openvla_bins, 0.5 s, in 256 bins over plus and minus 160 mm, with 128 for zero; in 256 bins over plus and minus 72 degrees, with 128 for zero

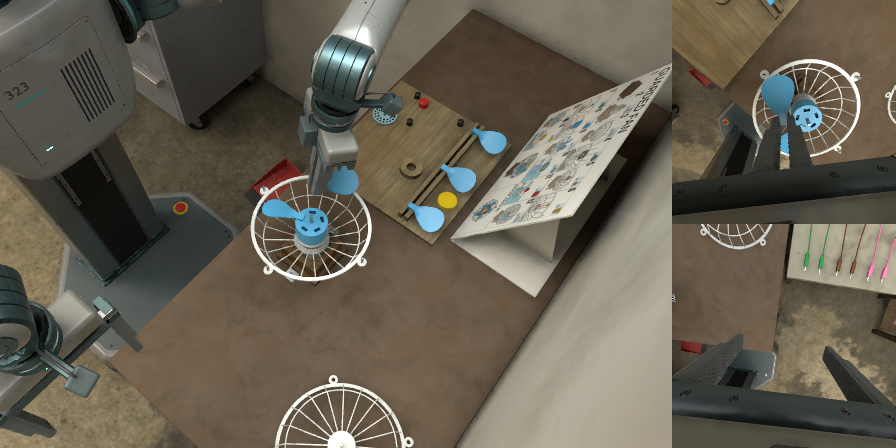R -316 204 696, -3 49 87, -63 67 -40, 128. L -32 -70 930, -16 52 84, 27 84 -47, 11. Base. Camera 952, 3 -49 -87

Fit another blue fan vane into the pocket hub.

128 128 128 128 128 128 255 128 128 129 128 128 128 17 128 128 128
